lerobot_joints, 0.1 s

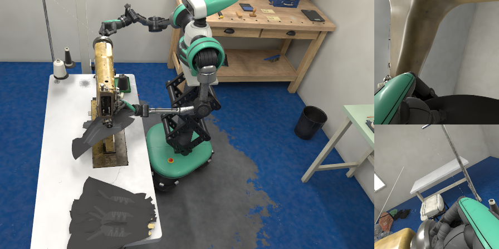R joints 42 42 -31 125 35 -57 103, 535 -57 416, 34 86 -38, 93 -37 1, 0, tips 21 44 80, 17 51 125, 6 44 75, -10 40 66, -22 39 59. L joints -6 12 -5 97 50 42 -73, 528 323 200, 79 61 -10, -33 28 -90, 0, tips 16 -38 126, 23 -51 126, 4 -53 127, -12 -48 122, -28 -49 109. Torso joints 307. Base. Camera 574 1515 1367, -27 -66 -71, -96 21 16
{"right_j1.pos": 42.4, "right_j2.pos": 42.3, "right_j3.pos": -31.4, "right_j4.pos": 124.8, "right_j5.pos": 35.4, "right_j6.pos": -56.8, "right_j7.pos": 102.9, "right_grip.pos": 0, "right_thumb_x.pos": 21.1, "right_thumb_y.pos": 44.3, "right_thumb_z.pos": 80.1, "right_index_x.pos": 16.8, "right_index_y.pos": 50.7, "right_index_z.pos": 125.3, "right_middle_x.pos": 5.7, "right_middle_y.pos": 43.5, "right_middle_z.pos": 74.9, "right_ring_x.pos": -10.0, "right_ring_y.pos": 39.7, "right_ring_z.pos": 66.3, "right_little_x.pos": -22.4, "right_little_y.pos": 38.5, "right_little_z.pos": 59.5, "left_j1.pos": -6.2, "left_j2.pos": 12.5, "left_j3.pos": -5.4, "left_j4.pos": 97.3, "left_j5.pos": 50.2, "left_j6.pos": 41.7, "left_j7.pos": -72.8, "left_grip.pos": 0, "left_thumb_x.pos": 15.5, "left_thumb_y.pos": -38.1, "left_thumb_z.pos": 126.0, "left_index_x.pos": 23.0, "left_index_y.pos": -51.2, "left_index_z.pos": 126.0, "left_middle_x.pos": 4.2, "left_middle_y.pos": -52.9, "left_middle_z.pos": 126.5, "left_ring_x.pos": -12.3, "left_ring_y.pos": -47.7, "left_ring_z.pos": 122.3, "left_little_x.pos": -28.0, "left_little_y.pos": -49.3, "left_little_z.pos": 109.3, "t1.pos": 306.9, "forward.pos": 0.0, "left.pos": 0.0, "turn_left.pos": 0.0}

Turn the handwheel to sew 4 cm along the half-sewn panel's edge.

{"right_j1.pos": 34.5, "right_j2.pos": 44.4, "right_j3.pos": -32.9, "right_j4.pos": 130.9, "right_j5.pos": 29.0, "right_j6.pos": -54.1, "right_j7.pos": 106.7, "right_grip.pos": 0, "right_thumb_x.pos": 21.1, "right_thumb_y.pos": 44.5, "right_thumb_z.pos": 79.9, "right_index_x.pos": 17.1, "right_index_y.pos": 51.2, "right_index_z.pos": 125.5, "right_middle_x.pos": 5.7, "right_middle_y.pos": 43.5, "right_middle_z.pos": 74.9, "right_ring_x.pos": -10.0, "right_ring_y.pos": 39.4, "right_ring_z.pos": 66.6, "right_little_x.pos": -22.1, "right_little_y.pos": 38.5, "right_little_z.pos": 59.7, "left_j1.pos": -5.8, "left_j2.pos": 12.9, "left_j3.pos": -5.2, "left_j4.pos": 96.7, "left_j5.pos": 50.5, "left_j6.pos": 41.6, "left_j7.pos": -72.1, "left_grip.pos": 0, "left_thumb_x.pos": 16.6, "left_thumb_y.pos": -59.0, "left_thumb_z.pos": 118.9, "left_index_x.pos": 20.1, "left_index_y.pos": -40.2, "left_index_z.pos": 122.1, "left_middle_x.pos": 4.6, "left_middle_y.pos": -45.6, "left_middle_z.pos": 123.0, "left_ring_x.pos": -12.2, "left_ring_y.pos": -47.6, "left_ring_z.pos": 122.0, "left_little_x.pos": -27.8, "left_little_y.pos": -49.5, "left_little_z.pos": 109.3, "t1.pos": 305.9, "forward.pos": 0.0, "left.pos": 0.0, "turn_left.pos": 0.0}
